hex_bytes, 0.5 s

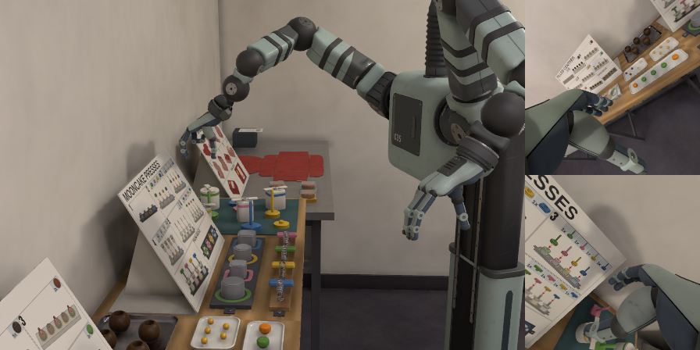R -172 389 1636, -3 100 1, -97 -3 23, 64, tips 13 1 104, 20 78 105, 5 78 105, -8 34 55. L 271 352 954, 0 100 0, 97 0 25, 81, tips 13 10 103, 18 -89 104, 3 -89 105, -11 -90 102. Base. Camera 625, 0 26 96, 100 2 0

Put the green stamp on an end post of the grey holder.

389A78AF57F27FA9BC34B8008008008008008008008008008008008008058007FE800800800000800800800800800800800800800800800800800800800
